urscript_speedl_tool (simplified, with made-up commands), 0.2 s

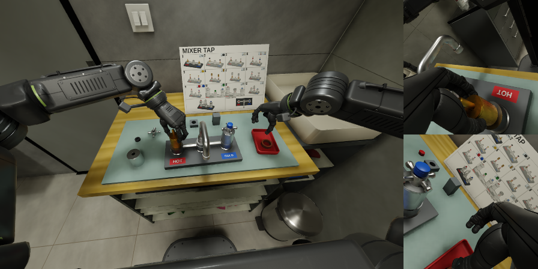R 210 332 341, 0 100 0, -39 0 92, 49, tips 12 8 105, 20 70 106, 6 70 105, -8 34 56, -18 33 50. L -90 340 296, 0 100 0, -88 0 47, 30, tips 12 -16 105, 20 -59 106, 5 -59 106, -8 -34 56, -18 -33 50. Base. Head -6 48. Camera 445, 0 74 67, 100 0 0

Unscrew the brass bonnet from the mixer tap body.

right: speedl(in_tool([0.000, -0.002, -0.001, 0.00, 0.00, 0.00]), a=5)
right: rq_move(100)
right: set_thumb([0.000, 0.000, 0.000])
right: set_index([0.000, 0.000, 0.000])
right: set_middle([0.000, 0.000, 0.000])
right: set_ring([0.000, 0.000, 0.000])
right: set_little([0.000, 0.000, 0.000])
left: speedl(in_tool([0.000, -0.002, 0.001, -0.01, 0.04, -2.05]), a=5)
left: rq_move(209)
left: set_thumb([0.006, -0.057, -0.009])
left: set_index([-0.003, 0.000, -0.006])
left: set_middle([0.000, 0.014, -0.010])
left: set_ring([0.000, 0.000, -0.011])
left: set_little([0.000, 0.000, 0.000])
set_base([0.000, 0.000, 0.00])
set_head([0.00, 0.00])
